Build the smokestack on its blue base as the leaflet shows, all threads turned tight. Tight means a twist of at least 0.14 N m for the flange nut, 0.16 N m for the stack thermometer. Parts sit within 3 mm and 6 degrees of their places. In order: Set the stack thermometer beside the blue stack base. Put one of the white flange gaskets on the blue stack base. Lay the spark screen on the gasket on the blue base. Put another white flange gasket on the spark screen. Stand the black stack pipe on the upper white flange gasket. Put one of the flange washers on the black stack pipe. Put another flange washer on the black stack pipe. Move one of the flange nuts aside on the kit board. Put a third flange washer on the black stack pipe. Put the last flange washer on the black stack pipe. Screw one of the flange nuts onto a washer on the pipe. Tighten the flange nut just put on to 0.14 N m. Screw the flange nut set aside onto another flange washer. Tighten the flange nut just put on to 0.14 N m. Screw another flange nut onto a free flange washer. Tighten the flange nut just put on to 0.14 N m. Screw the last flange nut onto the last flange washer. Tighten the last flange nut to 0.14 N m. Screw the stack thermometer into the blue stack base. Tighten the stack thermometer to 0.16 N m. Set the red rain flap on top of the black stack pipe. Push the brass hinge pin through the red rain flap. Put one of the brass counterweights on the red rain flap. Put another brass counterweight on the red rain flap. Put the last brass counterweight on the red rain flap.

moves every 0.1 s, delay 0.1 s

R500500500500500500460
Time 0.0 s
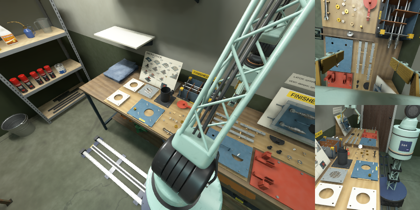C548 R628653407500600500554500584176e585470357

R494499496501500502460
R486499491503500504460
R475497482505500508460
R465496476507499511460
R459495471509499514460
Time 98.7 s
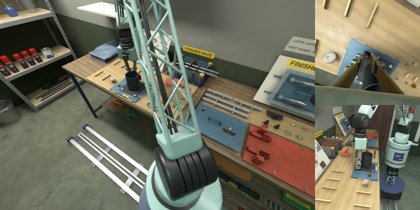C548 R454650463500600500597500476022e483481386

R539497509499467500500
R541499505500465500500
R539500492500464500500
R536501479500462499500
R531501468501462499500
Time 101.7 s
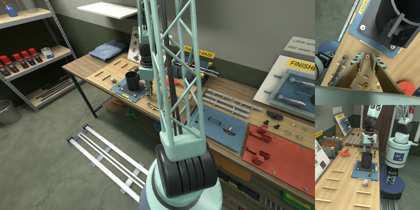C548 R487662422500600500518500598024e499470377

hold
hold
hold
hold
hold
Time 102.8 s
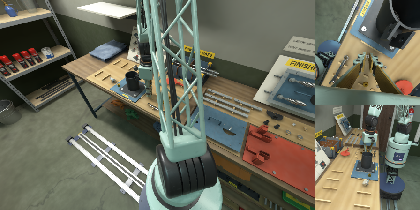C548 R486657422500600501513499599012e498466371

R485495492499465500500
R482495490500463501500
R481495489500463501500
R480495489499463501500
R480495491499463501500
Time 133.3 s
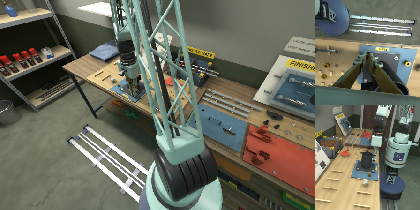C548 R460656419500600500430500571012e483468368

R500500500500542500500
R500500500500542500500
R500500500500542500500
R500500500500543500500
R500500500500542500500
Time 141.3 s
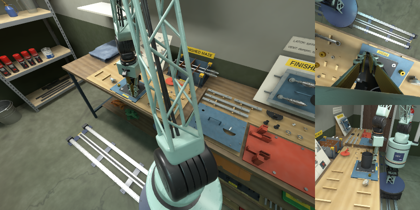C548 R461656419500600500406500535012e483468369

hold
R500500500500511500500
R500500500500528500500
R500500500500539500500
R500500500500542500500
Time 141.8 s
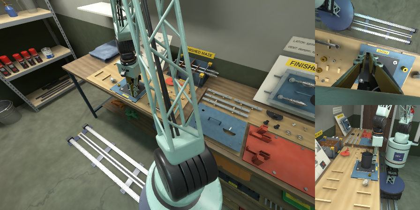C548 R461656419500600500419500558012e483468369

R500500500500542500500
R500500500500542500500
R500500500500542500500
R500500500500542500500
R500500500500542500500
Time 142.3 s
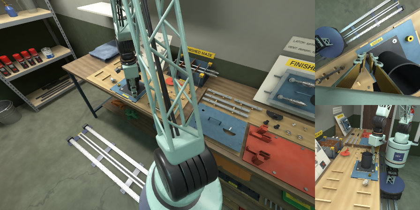C548 R461656420500600500482500598012e483468369

R500500500500542500500
R500500500500542500500
R500500500500542500500
R500500500500542500500
R500500500500543500500
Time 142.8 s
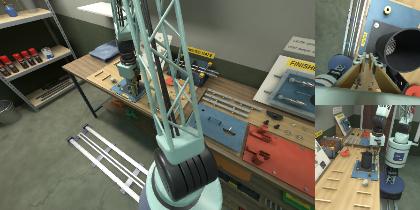C548 R461656420500600500556500583012e483468369

R500500500500542500500
R500500500500542500500
R500500500500542500500
R500500500500543500500
R500500500500543500500
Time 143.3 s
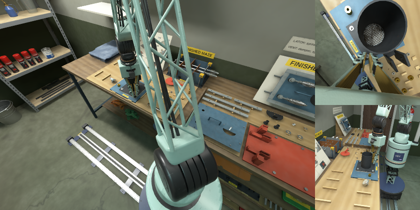C548 R461656420500600500598500520012e483468369

R500500500500542500500
R500500500500542500500
R500500500500543500500
R500500500500543500500
R500500500500542500500
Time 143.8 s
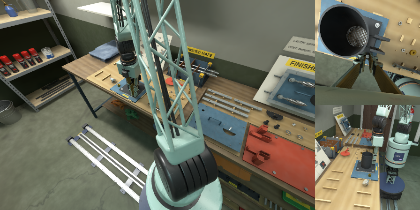C548 R461656420500600500584500446012e483468369

R500500500500543500500
R500500500500543500500
R500500500500536500500
R500500500500526500500
R500500500500515500500
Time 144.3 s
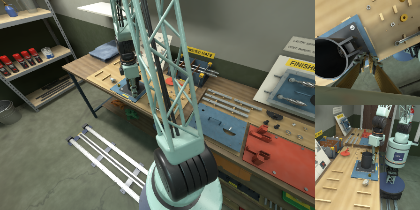C548 R461656420500600500529500404012e483468369

R500500500500507500500
hold
hold
R500500500500513500500
R500500500500525500500
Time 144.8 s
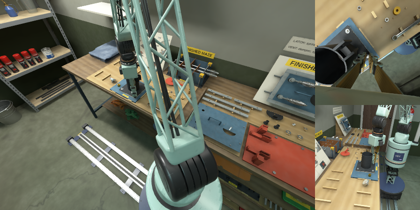C548 R461656420500600500519500402012e483468369

R499500500500526500500
R499500500500519500500
R500500500500511500500
hold
hold
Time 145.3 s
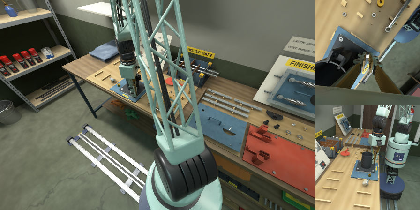C548 R461656420500600500485500401012e483468369

R500500500500513500500
R499500500500525500500
R499500500500526500500
R500500500500519500500
R500500500500511500500
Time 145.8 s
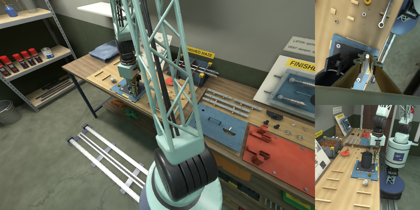C548 R461656420500600500458500409012e483468369

hold
hold
R500500500500514500500
R500500500500525500500
R500500500500526500500
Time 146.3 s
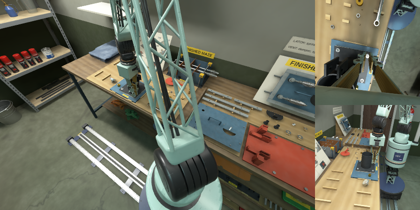C548 R461656420500600500442500418012e483468369

R500500500500520500500
R500500500500511500500
R500500500500505500500
hold
hold
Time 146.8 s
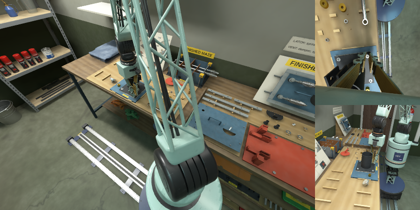C548 R461656420500600500426500433012e483468369

R500500500500501500510
R500500500500500500507
hold
hold
R500500500500498500500
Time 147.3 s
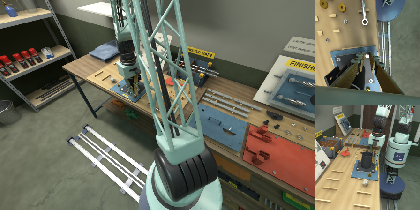C548 R461656420500600500425500434019e483468369

R500500500500484500500
R500500500500468500500
R500500500500460500500
R500500500500458500500
R500500500500458500500
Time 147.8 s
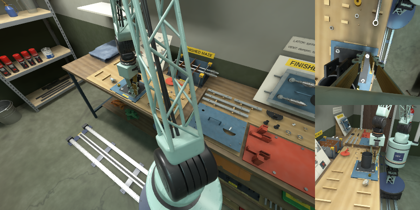C548 R461656420500600500462500408019e483468369

R500500500500458500500
R500500500500459500500
R500500500500459500500
R500500500500459500500
R500500500500459500500
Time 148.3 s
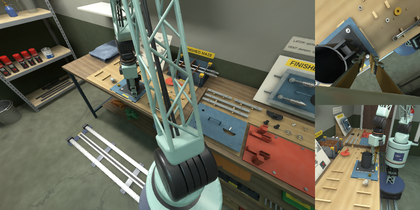C548 R461656420500600500536500407019e483468369

R500500500500459500500
R500500500500458500500
R500500500500458500500
R500500500500464500500
R500500500500479500500
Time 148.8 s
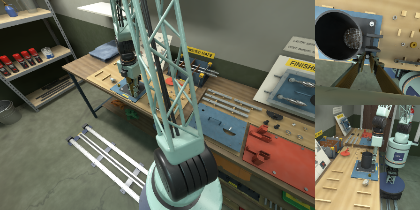C548 R461656420500600500590500457019e483468369

hold
hold
R500500500500501500481
hold
hold
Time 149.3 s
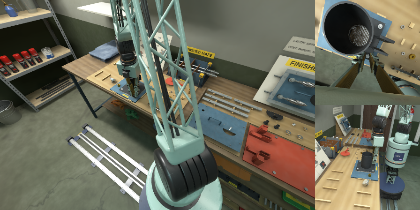C548 R461656420500600500595500468017e483468369

hold
hold
hold
R500500500500504500500
R500500500500515500500
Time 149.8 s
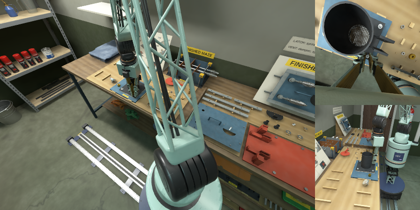C548 R461656420500600500595500468012e483468369

R500500500500525500500
R500500500500525500500
R500500500500518500500
R500500500500510500500
hold
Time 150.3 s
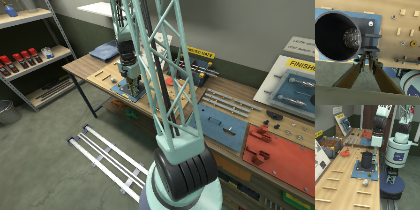C548 R461656420500600500579500439012e483468369

hold
R500500500500501500510
R500500500500501500507
hold
hold
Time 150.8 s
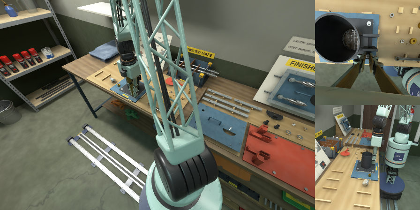C548 R461656420500600500578500438019e483468369

hold
hold
R502488500
R505478500500498500505
R512478498500488500500
R518488499500478500500
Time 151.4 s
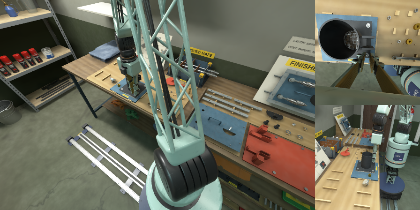C548 R462650420500600501580500440019e485465366

R525496498499469500500
R529499497499465500500
R532502498500464500500
R532502498500463499500
R532501497500463499500
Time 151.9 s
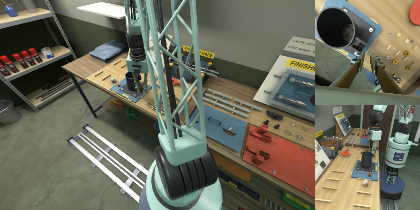C548 R478649418499600500600501501024e496462363

R532501497500463499500
R532501497500464499500
R530501497500465498500
R525503498500469498500
R520505498500473499500
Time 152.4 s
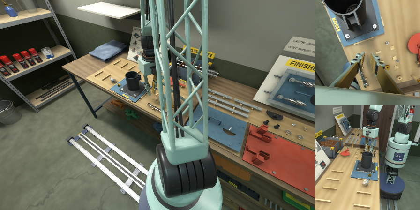C548 R493650417499600500580501560024e505461364

R513509499500483499500
R507511499
R502509500
R501506500
hold
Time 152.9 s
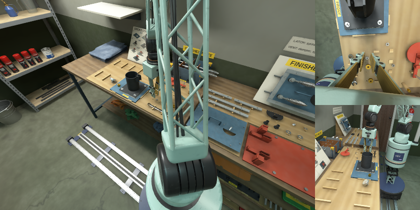C548 R497654417499600500570501572024e506463368

hold
R500500500
hold
hold
hold
R506507494500499500500
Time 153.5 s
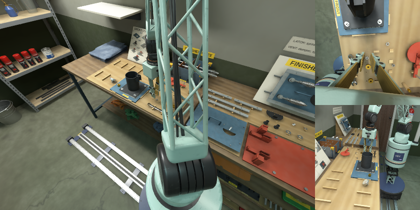C548 R497655417500600500570500571024e506463368

R511515489500498500500
R510519491
R504516496500499500500
R500510500
hold
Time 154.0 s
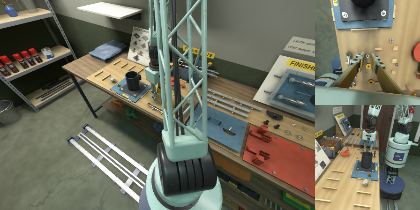C548 R501662414500600500568500573024e507467374

hold
R500500500500500500476
hold
hold
hold
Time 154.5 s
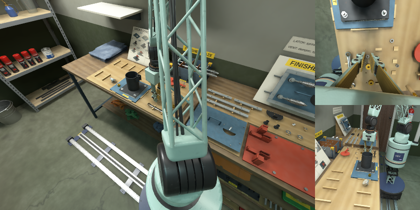C548 R500662414500600500568500573013e507467374

hold
hold
hold
hold
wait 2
R499487502
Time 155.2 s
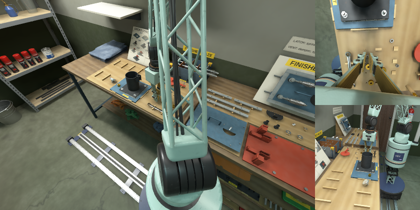C548 R500662414500600500568500573012e507467374

R497476505500498500500
R493474512500488500500
R489484521500477500500
R484491528499468500500
R480495533500463500500
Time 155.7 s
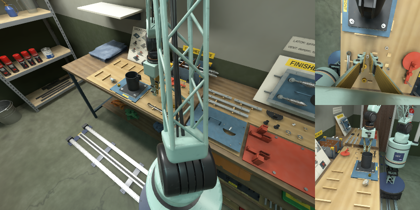C548 R496652422500600499544501590012e506463369

R478497536501462500500
R478497536501462501500
R479497536501461501500
R479498537502461501500
R479497536502462501500
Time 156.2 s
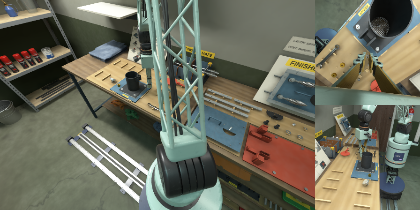C548 R485650440501600498475502597012e499469376

R479497535501462501500
R479497531501462501500
R479498528501462502500
R474497525502462502500
R467497522501462501500
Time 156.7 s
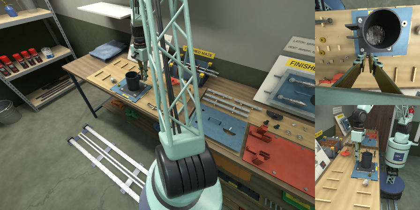C548 R473649456500600499419501558012e493475383

R460497517501462500500
R460497512501462501500
R464500508501464502500
R471504505501469502500
R482509503501482501500
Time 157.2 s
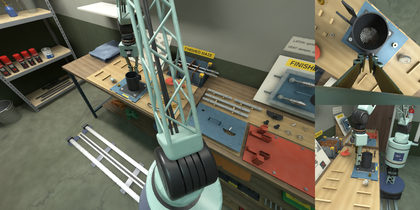C548 R454648462501600499400501496012e483480385

R491513501
R497511500
R499506500500500501500
hold
hold
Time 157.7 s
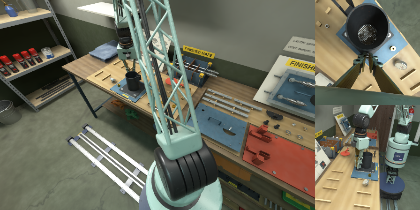C548 R451652462501600500400501491012e481482387

R500501500
hold
hold
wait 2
R501501500
R501502500
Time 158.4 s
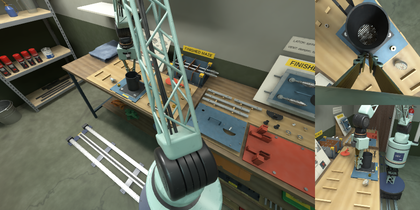C548 R451653462501600500400501491012e481483387

R501503500
R500504499
R500505499
R500505500
R500503500
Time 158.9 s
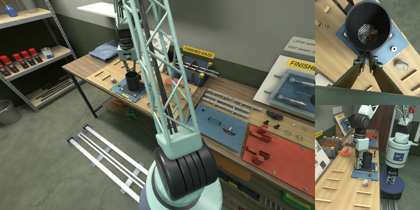C548 R452655462501600500400501491012e480484388

R500500500
hold
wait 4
R500500500500517500500
R500500500500534500500
R500500500500541500500
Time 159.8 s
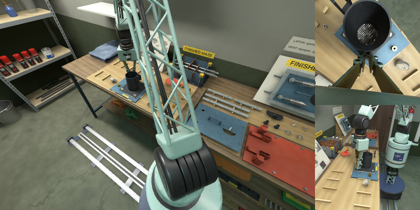C548 R451655462501600500400501507012e480484388

R501500500500541500500
R501500500501541500500
R501500500501541500500
R500500500500541500500
R501500500500541500500
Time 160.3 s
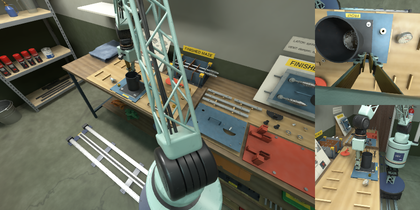C548 R452655462500600500432500573012e480484388

R501500500500541500500
R501500500500541500500
R501500500500542500500
R501500500500542500500
R501500500500541500500
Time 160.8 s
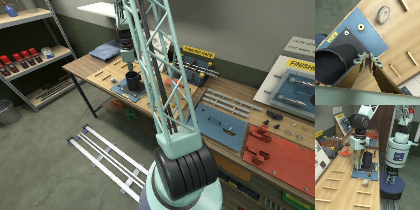C548 R451655462500600500501500600012e480484388

R501500499500541500500
R501500499500541500500
R501500499500541500500
R501500499500541500500
R501500499500542500500
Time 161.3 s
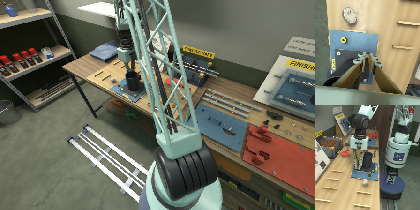C548 R451655462500600501569500572012e480483388

R501500499500542500500
R501500499500541500500
R501500499499541500500
R501500499499541500500
R500500499500542500500
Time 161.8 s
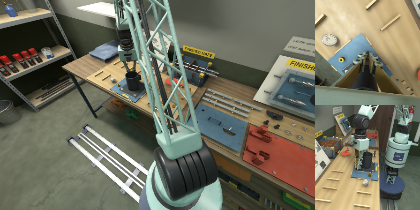C548 R452655462500600500600500504012e481484388

R500500499500542500500
R500500499500541500500
R500500499500541500500
R500500499500541500500
R500500499499541500500
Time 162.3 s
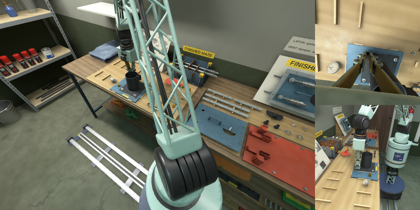C548 R452655462500600501575500434012e480483388

R500500499500541500500
R500500499500542500500
R500500499500542500500
R500500500500542500500
R500500499500541500500
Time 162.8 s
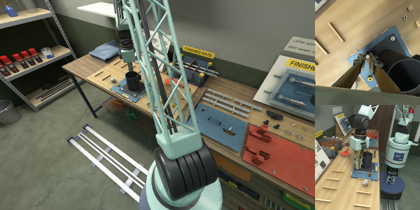C548 R452655462501600500509500400012e480484388

R500500500500541501500
R500500500500541501500
R500500500500541500500
R500500500500541500500
R500500500500536500500
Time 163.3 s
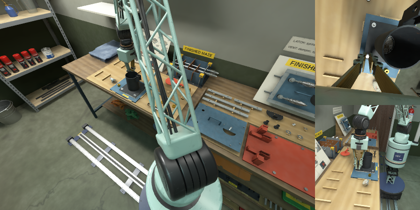C548 R452655462500600500444500417012e480484388

R500500500500521500500
R500500500500507500500
hold
R500500500500500500500
hold
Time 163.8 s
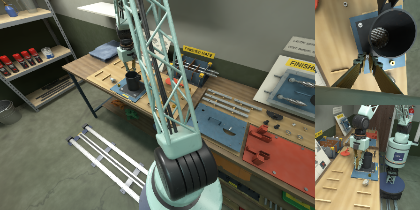C548 R452655462500600500420500440012e480484388

R500500500500501500510
R500500500500501500507
hold
hold
hold
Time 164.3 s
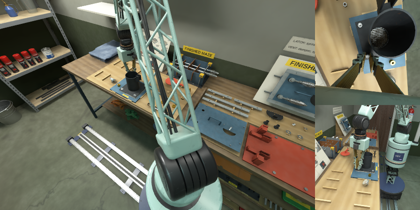C548 R452655462500600500419500441019e480484388

hold
R499500500500495500500
R499500501500479500500
R500500501500465500500
R500500500500458500500
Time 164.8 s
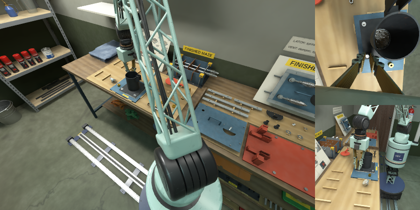C548 R451655463500600500438500421019e480484388

R500500499500457500500
R500500500500458500500
R500500500500458500500
R500500500500458500500
R500500500500458500500
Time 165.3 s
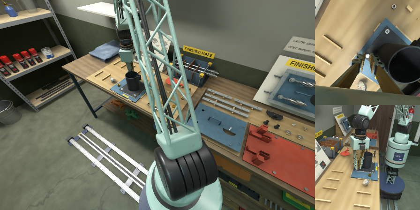C548 R451655462500600500503500400019e480484388

R500500500500458500500
R500500500500457500500
R500500500500458500500
R500500500499458500500
R500500500499458500500
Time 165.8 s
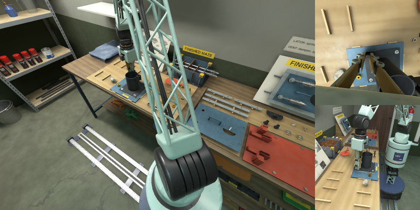C548 R451655462500600500577500437019e480484388

R500500500500458500500
R500500500500458500500
R500500500500458500500
R500500500500458500500
R500500500500457500500
